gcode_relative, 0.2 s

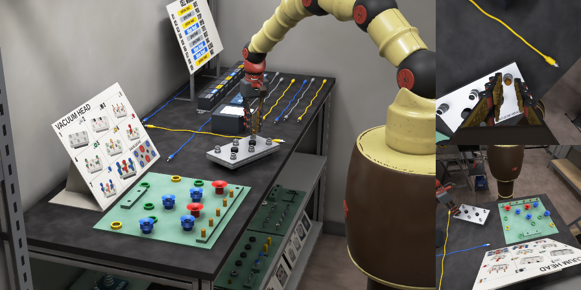R 430 -644 90, 0 0 -100, -93 -36 0, 23. Camera 510 1630 1006, 2 -92 -40, -100 -2 -1

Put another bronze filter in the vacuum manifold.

G91 G1 X0.1 Y-0.2 Z4.3
